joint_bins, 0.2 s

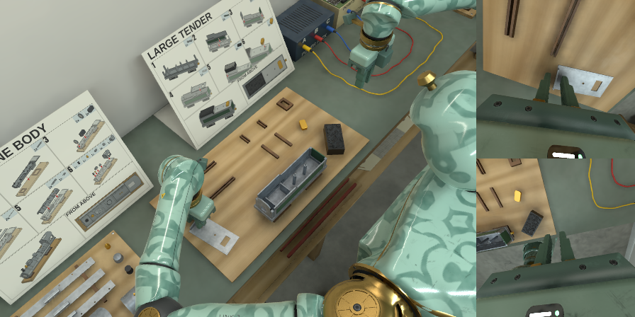R joints 131 61 -113 120 -108 105 -158, 415 -279 178, 0 1 -100, 2 -100 -1, 16. L joints 80 46 -78 100 112 -110 10, 500 234 26, 0 0 -100, -98 -21 0, 20. Torso joints 294. Base. Camera 88 438 948, 42 -36 -83, -70 -71 -4

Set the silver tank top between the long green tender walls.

128 128 128 128 128 128 128 38 127 127 128 127 127 129 127 47 128 128 128 128
